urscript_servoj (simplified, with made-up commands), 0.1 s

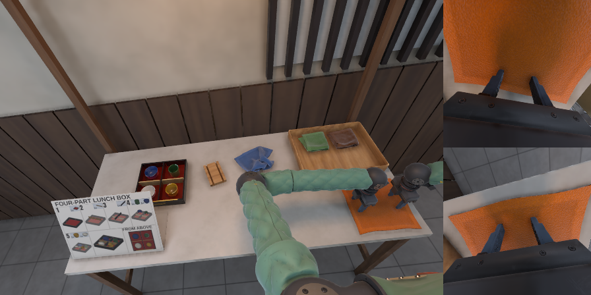R joints 84 65 -123 119 -113 59 -29, 562 -374 815, 0 0 -100, -100 0 0, 56. L joints 61 10 -95 99 60 -86 2, 564 -204 815, 0 0 -100, -100 -1 0, 55. Torso joints 798. Base. Camera 46 353 1878, 67 4 -74, -6 -99 -10
right: servoj([1.4719, 1.1348, -2.1477, 2.0733, -1.9780, 1.0242, -0.5039])
right: rq_move(124)
left: servoj([1.0678, 0.1676, -1.6543, 1.7312, 1.0453, -1.4963, 0.0418])
left: rq_move(127)
set_torso([0.798])
set_base([0.000, 0.000, 0.0000])

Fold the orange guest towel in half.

right: servoj([1.4691, 1.1340, -2.1482, 2.0702, -1.9779, 1.0205, -0.5056])
right: rq_move(147)
left: servoj([1.0664, 0.1668, -1.6554, 1.7277, 1.0448, -1.4948, 0.0401])
left: rq_move(143)
set_base([0.000, 0.000, -0.0001])
